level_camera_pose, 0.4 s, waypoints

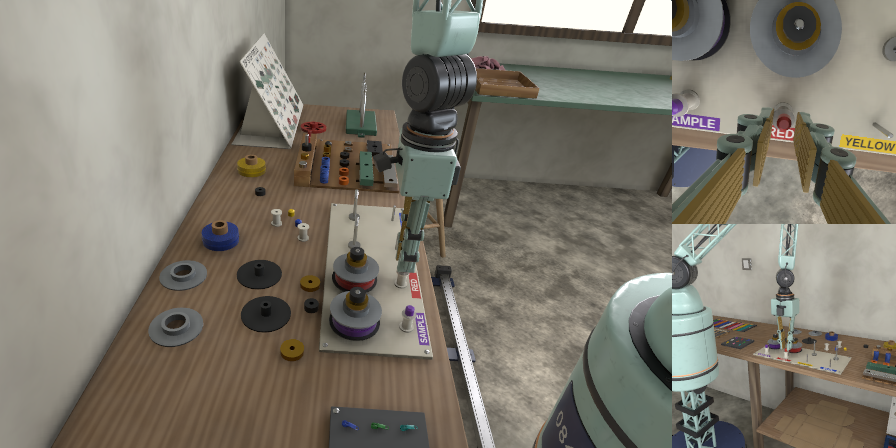R 170 530 711, 0 100 0, 3 0 100, 24. Base. Camera 610, 3 55 84, 100 -6 0
R542632428500600500503500600024 B500500500

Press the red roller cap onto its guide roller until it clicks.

R542631428500600500503500600024
